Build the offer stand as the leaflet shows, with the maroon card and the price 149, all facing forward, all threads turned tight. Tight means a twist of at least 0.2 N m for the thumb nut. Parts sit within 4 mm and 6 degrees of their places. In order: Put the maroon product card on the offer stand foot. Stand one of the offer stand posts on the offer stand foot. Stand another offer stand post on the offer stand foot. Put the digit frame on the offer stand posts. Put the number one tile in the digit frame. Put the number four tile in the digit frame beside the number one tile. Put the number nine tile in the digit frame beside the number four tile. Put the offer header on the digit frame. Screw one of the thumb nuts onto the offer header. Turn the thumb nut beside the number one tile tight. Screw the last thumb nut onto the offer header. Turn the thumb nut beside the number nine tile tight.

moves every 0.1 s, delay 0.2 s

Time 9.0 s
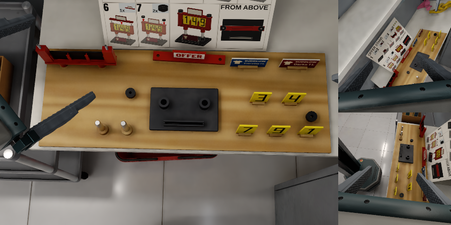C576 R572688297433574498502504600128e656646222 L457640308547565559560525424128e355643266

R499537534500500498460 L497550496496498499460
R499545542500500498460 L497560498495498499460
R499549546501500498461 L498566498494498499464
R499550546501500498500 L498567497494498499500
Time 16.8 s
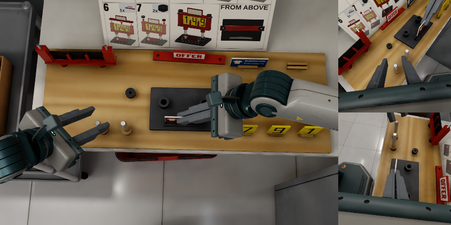C576 R501738308438579502503500600002e618667272 L454732307547576544569500427040e347688239

R501509499
R501510499
R501511499
R501511499
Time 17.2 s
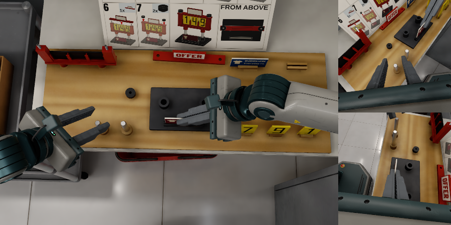C576 R501741308439579503504500600002e618668272 L454732307547576544569500427040e347688239

R501508499
hold
R501501499
hold
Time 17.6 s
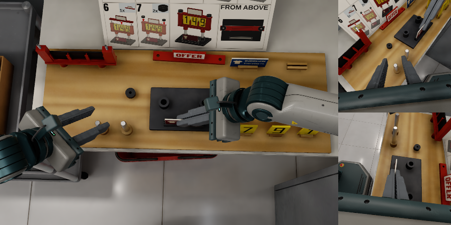C576 R501745308439579502504500600002e617671272 L454732307547576544569500427040e347688239

hold
R501500499500500499520
hold
R500498499
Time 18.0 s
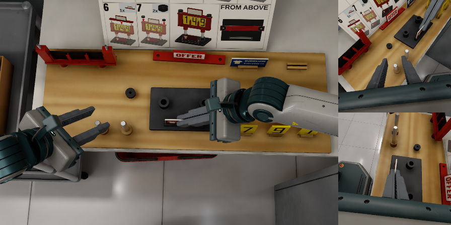C576 R501745308439579503504500600002e617671272 L454732307547576544569500427040e347688239

hold
hold
hold
hold
